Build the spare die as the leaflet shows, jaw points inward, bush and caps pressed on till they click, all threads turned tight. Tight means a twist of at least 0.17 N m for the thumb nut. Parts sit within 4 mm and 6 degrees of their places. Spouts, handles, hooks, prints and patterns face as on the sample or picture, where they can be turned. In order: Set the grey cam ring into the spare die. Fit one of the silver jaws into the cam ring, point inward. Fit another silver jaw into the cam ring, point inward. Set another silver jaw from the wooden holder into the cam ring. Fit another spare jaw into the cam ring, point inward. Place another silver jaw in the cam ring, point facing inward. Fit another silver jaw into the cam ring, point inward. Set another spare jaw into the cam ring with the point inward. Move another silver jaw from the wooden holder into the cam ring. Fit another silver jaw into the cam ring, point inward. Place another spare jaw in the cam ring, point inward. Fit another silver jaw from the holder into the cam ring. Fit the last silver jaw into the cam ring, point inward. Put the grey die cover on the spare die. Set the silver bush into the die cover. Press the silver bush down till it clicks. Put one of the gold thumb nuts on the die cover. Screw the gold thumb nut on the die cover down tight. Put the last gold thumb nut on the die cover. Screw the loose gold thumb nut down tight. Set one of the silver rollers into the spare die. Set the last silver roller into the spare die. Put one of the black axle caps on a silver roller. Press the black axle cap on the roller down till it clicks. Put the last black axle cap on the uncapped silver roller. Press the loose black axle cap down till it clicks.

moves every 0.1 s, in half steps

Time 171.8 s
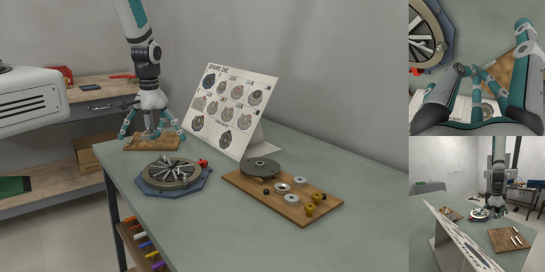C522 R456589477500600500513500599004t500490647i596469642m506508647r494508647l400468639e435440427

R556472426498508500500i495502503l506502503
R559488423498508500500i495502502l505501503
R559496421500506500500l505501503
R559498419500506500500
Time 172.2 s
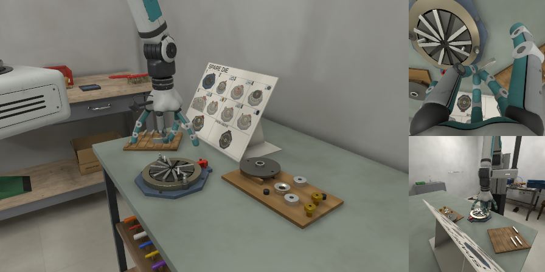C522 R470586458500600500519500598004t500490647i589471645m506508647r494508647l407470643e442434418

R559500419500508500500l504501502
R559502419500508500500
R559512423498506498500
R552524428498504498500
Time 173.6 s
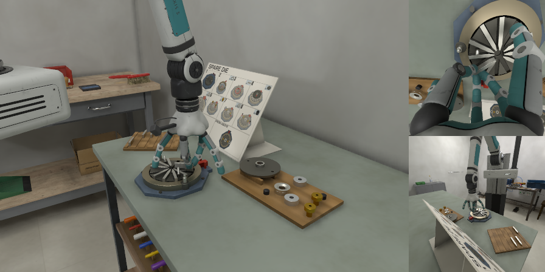C522 R486594436500600500524500597004t500490647i589471645m506508647r494508647l410471644e457437409

Rm491489492r507491494
hold
hold
R500506498500502500500
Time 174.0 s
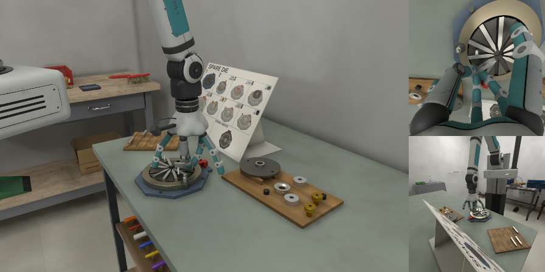C522 R486595436500600500524500597005t500490646i589471645m506508647r494508647l410471644e457438410

R500516498
R500518500
R498514498
R498506498
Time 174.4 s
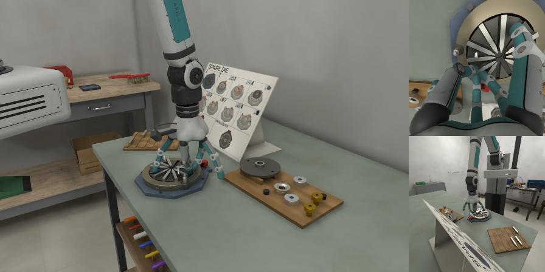C522 R486598437500600500525500597004t500490647i589471645m506508647r494508647l410471644e459440411

hold
hold
Rt500507496m496494496r504496497
Rt500501500m500499500r501500500
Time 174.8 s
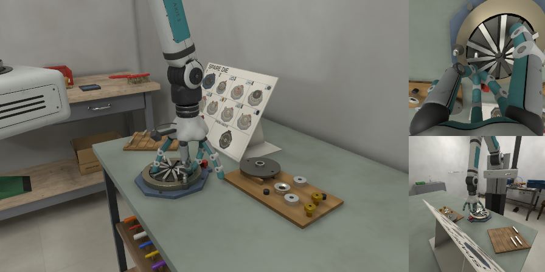C522 R486598437500600500525500597005t500489647i589471645m506508647r494508647l410471644e459440411

Rt500499500m500501500r500501500
Rm501501500r499501500
Rt500499500m501501500r499501500
Rt500499500i502499499m501502500r499502500l498500499
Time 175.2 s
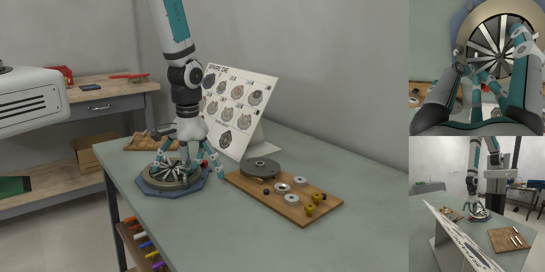C522 R486598437500600500525500597007t500488647i589471645m507509647r493509647l410471644e459440411

Rt500496499m503504500r498503500
Rm503504500
Rm503505500
Rt500499500
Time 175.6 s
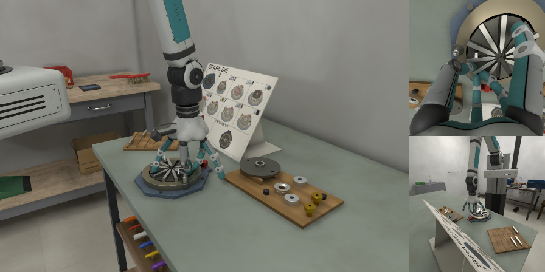C522 R486598436500600500525500597012t500484646i591471644m508510645r492511646l409471644e459441411

R496492502t500501501m503505502r498502501
R493478509m504505503r498502501
R477468534502492500500t500501500r499501500
R456468567502478500500i501500499l499499499
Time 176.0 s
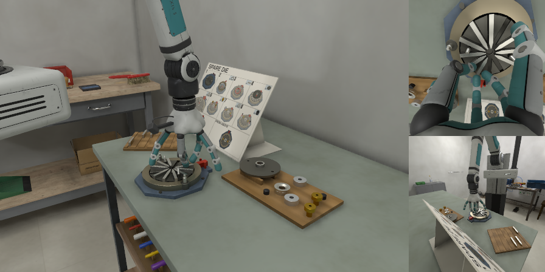C522 R482594442500600500520500598017t500485647i591470644m511515647r490513647l409471644e456438412

R440478591502456500500i510497494m499498500r501500500l489496494
R435490603502430500500i513496492m498497499l485495491
R433496605504416498500i517495489
R433498603506412499500i511496493l489497492
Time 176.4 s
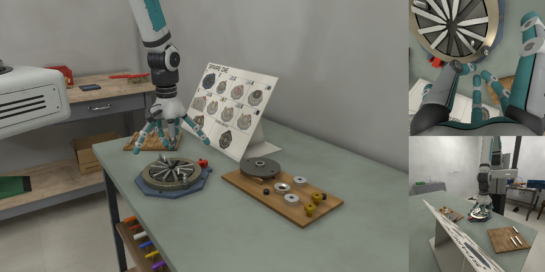C522 R469592465501600502468498595015t500485646i605466635m509513647r491513647l395466636e445438421

R435498603506412499500i507498495l492497493
R435498603504412496500i505498496l494498495
R435498603504412496500i504499497
R435498601506410497500
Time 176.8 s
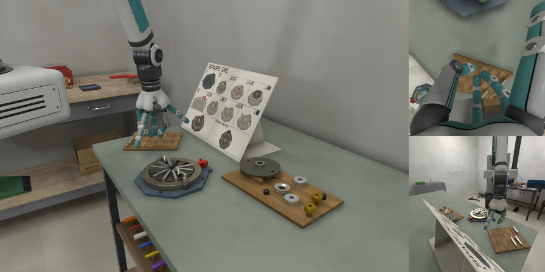C522 R454592488501600505416498554014t500485646i612464630m509512647r491513647l388463630e435444430

R435498601506416495500l499500499
R435498603504426494500
R442498589502446496500
R456498567502472498500
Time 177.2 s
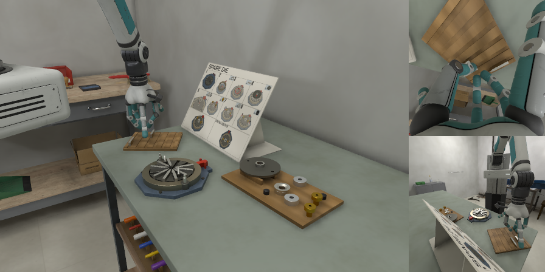C522 R441592509501600507400501508014t500485646i613464630m509512647r491513647l387464629e426452438

R475498538502490500500
R491496513
hold
R500498498502500500500
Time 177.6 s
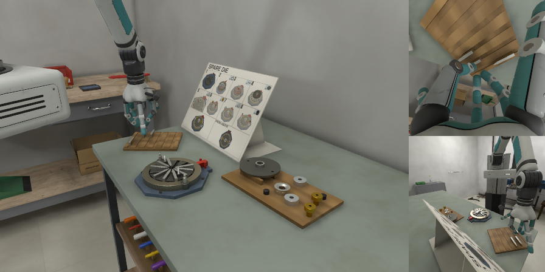C522 R439592513501600508400500506014t500485646i613464630m509512647r491513647l387463629e424454440

hold
hold
R502512498
R502528498
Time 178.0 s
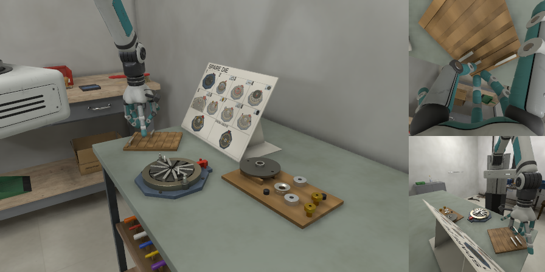C522 R439594513501600508400500506014t500485646i613464630m509512647r491513647l387463629e424455440

R502536496
R500534496
R500526498
R500518498
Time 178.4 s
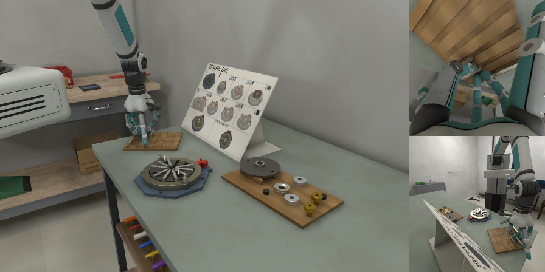C522 R439601513501600508400500506014t500485646i613464630m509512647r491513647l387463629e424460443

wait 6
R500498496
hold
hold
hold
Rt500503500m498498500r502496499
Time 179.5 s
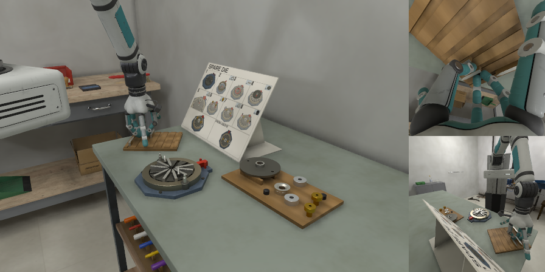C522 R439602513501600508400500506014t500485646i613464630m509512646r491513647l387463629e425461443

Rt500504500m497496500r503495499
Rt500504500r503495500
Rt500505500m497496500r503496500
Rt500501499m499499499r501499499
R500498496t500505497i499500501m497496497r503496497l502500502
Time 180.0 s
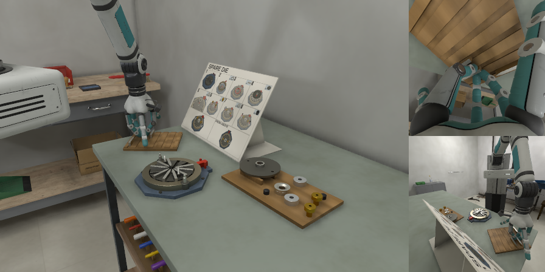C522 R439601513501600508400500506007t500489647i613464630m507509648r493509648l387463629e425461443

Rt500510493i496501503m494492494r506493494l506502505
Rt500513492i493502506m493490493r508491493
R502488494l506502505
R507474489i494502505r507491493l506502505
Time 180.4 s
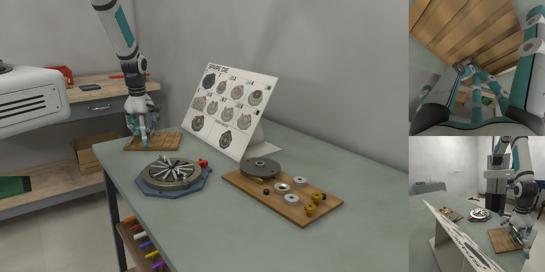C522 R439601513501600508400500506005t500490646i607465634m507508646r494508646l393465634e425460443

R519466469500516502500i494502505l506502505
R533464445500542504500i494502505l506502504
R540470435498566506500i494502504m493491494l506502504
R537480441495582508500i497501502l506502504
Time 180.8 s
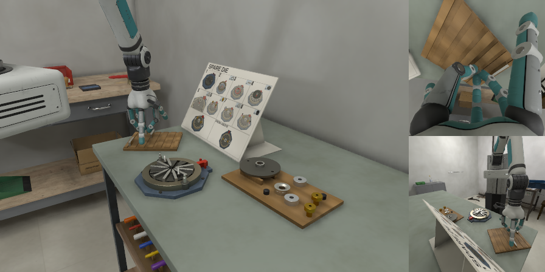C522 R445594503501600508406498534005t500490646i601467640m507508646r494508646l400468639e428451438

R532490449495588508500l507502504
R528492452496590506500i497501501l507502504
R528492454494590503500
R528492454494590503500i497501502l505502502
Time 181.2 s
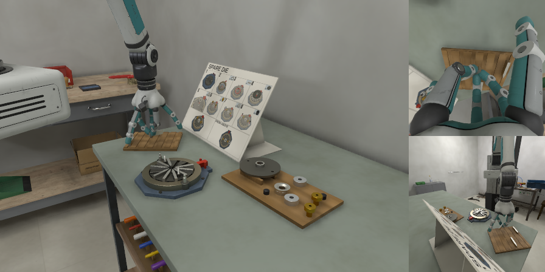C522 R451593493500600504448497585005t500490646i596469642m506508646r494508646l407470643e432447434

R528494454494590503500i495502503
R528492454496592502500
R528494452494592501500i497501501l501500501
R528492454494590501500
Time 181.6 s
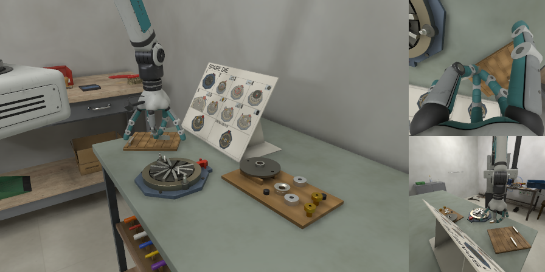C522 R457592483499600500514500599005t500490646i592470644m506508646r494508646l410471645e436444430

R528492454494590499500i498500500
R528492454494590498500i497501501
R526494452494590498500
R528494454494590498500
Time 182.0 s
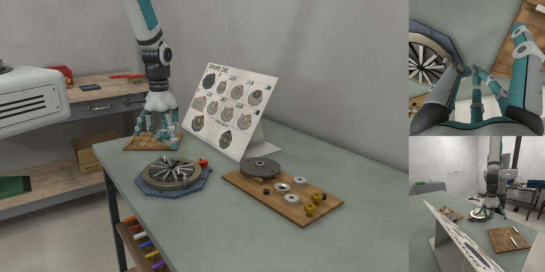C522 R463590473499600496573503568005t500490646i590471645m506508646r494508646l411471645e439441427

R528494452494590498500
R528494452494592496500
R531496446495588494500
R539498437495584494500
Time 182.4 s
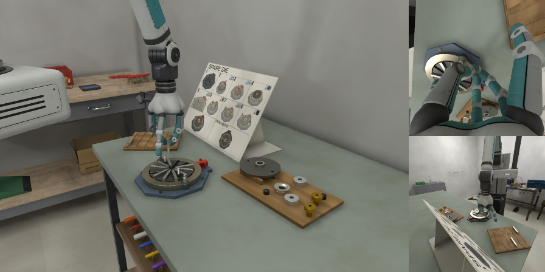C522 R469590463499600493600502507005t500490646i589471645m506508646r494508646l411471645e443439422

R540508435494564496500
R530524448496534498500
R517526469
R507512489
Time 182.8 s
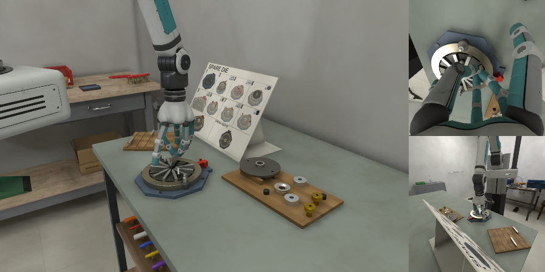C522 R476594452498600491597500476005t500490646i589471645m506508646r494508646l411471645e449441420

hold
hold
R500508498
R502516498500498500500m492492493
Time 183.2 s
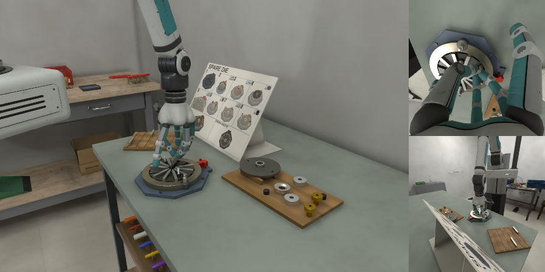C522 R476595452498600491597500477005t500490646i589471645m506508646r494508646l411471645e450442420

R502518498
R500512498
R498506496502500500500
R500500498
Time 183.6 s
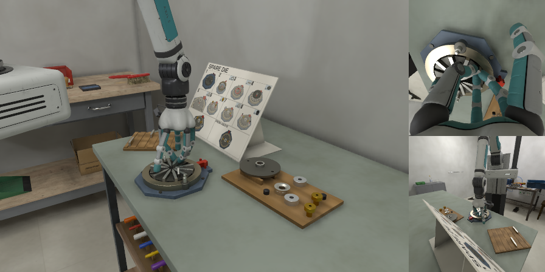C522 R476598452498600491597500477005t500490646i589471645m506508646r493508646l411471645e451444421

hold
hold
Rt500509495m495494495r505493495
Rt500503499m498498499r502498499
Rt500499500m500501500r500501500
